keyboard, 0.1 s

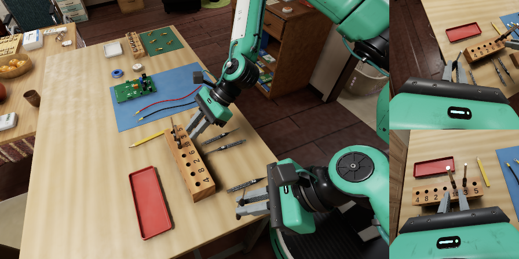R -44 470 388, -64 71 -28, -40 0 92, 21. L 63 423 153, -70 71 10, 15 1 99, 11. Camera 583, -6 77 64, 100 8 0

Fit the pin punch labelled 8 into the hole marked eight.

R> a7 f5 s3 L> x11
